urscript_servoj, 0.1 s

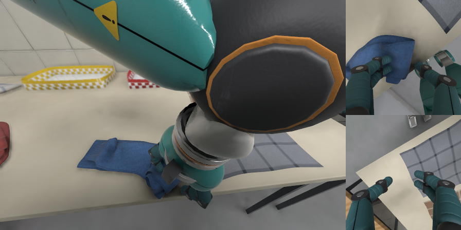R joints 62 90 -60 120 91 -79 -25, 367 -355 927, 0 -1 -100, 33 94 -1, 45, tips 0 -31 146, 12 30 147, -12 30 147. L joints 90 19 -98 112 -112 83 -19, 294 -3 805, 16 17 -97, -69 -69 -23, 48, tips 0 33 146, 12 -32 147, -12 -32 147. Torso joints 484. Base. Head 0 40. Camera 193 0 1050, 77 0 -64, 0 -100 0
servoj([1.0845, 1.5723, -1.0559, 2.0874, 1.5896, -1.3797, -0.4431]) # right
rq_move(164) # right
set_thumb([0.000, -0.031, 0.146]) # right
set_index([0.012, 0.030, 0.147]) # right
set_middle([-0.012, 0.030, 0.147]) # right
servoj([1.5665, 0.3341, -1.7017, 1.9550, -1.9464, 1.4462, -0.3380]) # left
rq_move(159) # left
set_thumb([0.000, 0.033, 0.146]) # left
set_index([0.012, -0.032, 0.147]) # left
set_middle([-0.012, -0.032, 0.147]) # left
set_torso([0.484])
set_base([0.000, 0.000, 0.0000])
set_head([-0.0016, 0.6968])

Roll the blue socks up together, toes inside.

set_thumb([0.000, -0.032, 0.146]) # right
set_index([0.012, 0.031, 0.147]) # right
set_middle([-0.012, 0.031, 0.147]) # right
servoj([1.5630, 0.3463, -1.6984, 1.9593, -1.9449, 1.4363, -0.3471]) # left
set_thumb([0.000, 0.032, 0.146]) # left
set_head([-0.0030, 0.6971])
